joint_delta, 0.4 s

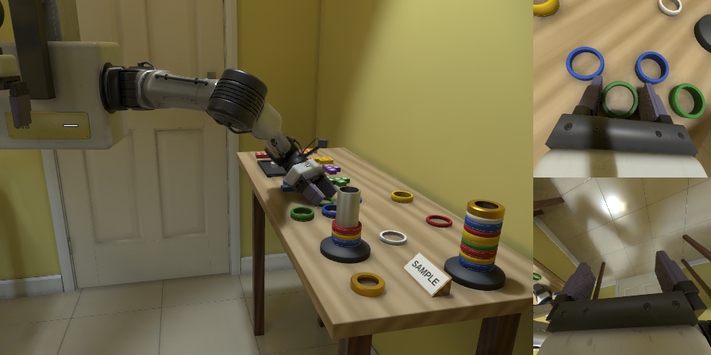R joints 108 5 -85 91 108 -96 88, 441 84 275, 0 0 -100, 0 -100 0, 94. L joints 94 40 120 120 154 90 -128, 141 713 23, 53 63 -57, 76 -65 0, 57. Torso joints 229. Base. Camera 1143 534 394, -95 3 -31, 3 100 1

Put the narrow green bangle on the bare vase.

R500500500499499500499500 L520478466513484499518493 B500500500
